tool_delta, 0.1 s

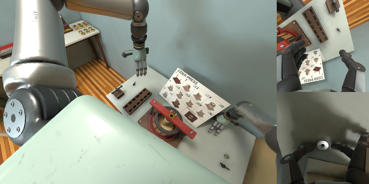R 631 797 200, -1 100 0, -50 0 -87, 40, tips 0 -30 129, 23 100 131, 0 28 131, -23 102 129. L 5 430 458, 1 100 0, -22 0 97, 95, tips 0 57 145, 23 -56 147, 0 -56 147, -23 -56 147. Base. Camera 801, 0 85 53, 100 0 0

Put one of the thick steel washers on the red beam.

R501500500500500500496t500504500i500503497m500497500r500500500 L500500500500500500501t500500500i500500500m500500500r500500500 B500500500
